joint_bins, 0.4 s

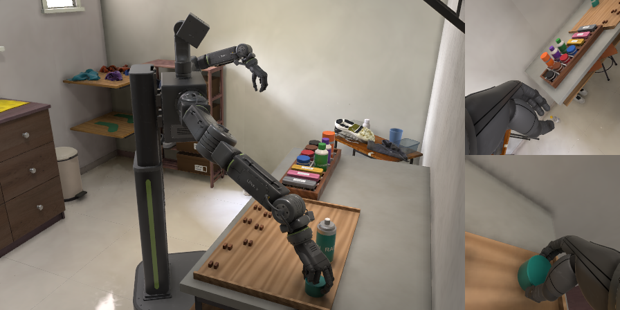R joints 87 86 -123 42 107 -31 18, 330 -820 37, 0 0 -100, 50 -87 0, 47, tips 13 8 105, 20 68 105, 5 67 105, -8 33 52, -17 33 48. L joints 144 86 -124 114 -68 71 163, 429 330 273, 0 0 -100, -71 71 0, 15, tips 13 -25 105, 20 -53 105, 5 -54 105, -9 -34 55, -18 -33 50. Torso joints 674. Base. Camera -16 -1639 734, 15 92 -37, 99 -16 0

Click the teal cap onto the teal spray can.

167 152 171 163 46 76 151 100 128 129 128 128 128 128 128 128 128 128 128 126 128 128 126 128 128 128 128 128 128 128 49 128 128 128 128 128 128 128 128 128 128 128 128 128 128 128 128 128 128 128
